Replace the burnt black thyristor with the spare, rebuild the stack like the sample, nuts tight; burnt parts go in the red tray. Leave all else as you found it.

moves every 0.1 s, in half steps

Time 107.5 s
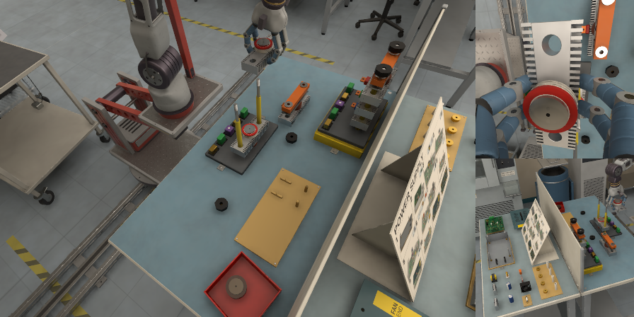C555 R505615430484598511581519444050t519467646i518533646m482534646r482467646e429538457

R458468390
R457482388
R458492390
R461502403
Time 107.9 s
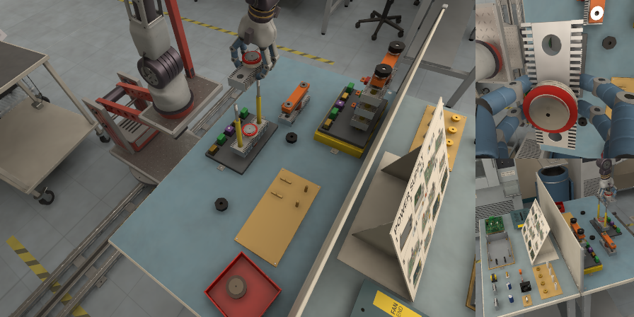C555 R496612408484598511580519444050t519467646i518533646m482534646r482467646e428538453

R470510419
R481516449
R493516474
R497508492
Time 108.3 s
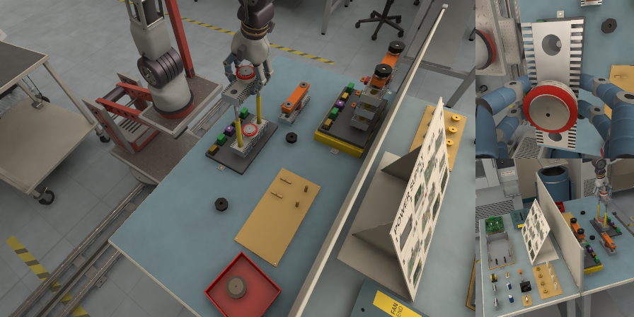C555 R492616399484598511580519444050t519467646i518533646m482534646r482467646e430539450

R499502497
hold
hold
R502504501498500499500
R502514501499498497500
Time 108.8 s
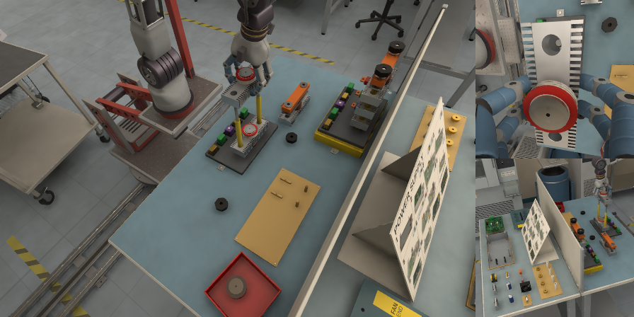C555 R492617399484598511580519444050t519467646i518533646m482534646r482467646e430539450

R500526500
R500534500
R501550498
R500562500
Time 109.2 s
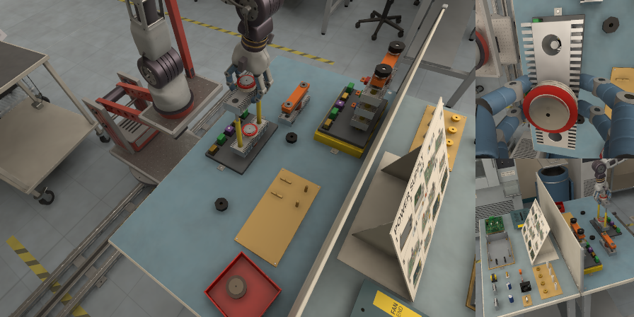C555 R492625399485598510581518445050t519467646i518533646m482534646r482467646e431539449

R500558500
R500546500
R500532500
R500528500
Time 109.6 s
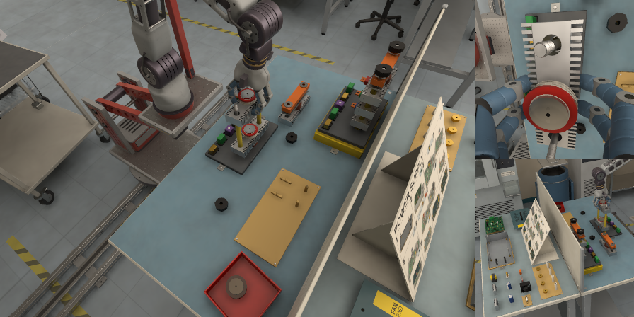C555 R492636399485598510581518445050t519467646i518533646m482534646r482467646e433540447

R500534500
R500548500
R500562500
R500568500
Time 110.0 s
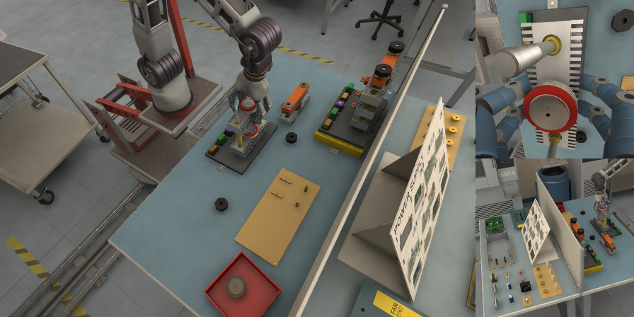C555 R492646399485598510581518445050t519467646i518533646m482534646r482467646e437541444

R500566500
R500552500498502499500
R500534500
R500524500t500528491i500459485m500459485r500540484
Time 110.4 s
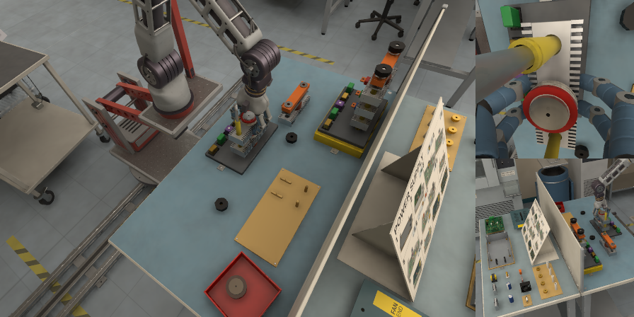C555 R492658399485598510581518444050t519467646i518533646m482534646r482467646e441543441

R500512500t500510498i500485497m500485497r500515497
R500504500t500499500i500500501m500500501r500500501
Ri500501500m500501500r500499500
R500502500t500499500
Rr500500499
R499500502t500498500i500501500m500501500r500499500
Rt499498500r500499500
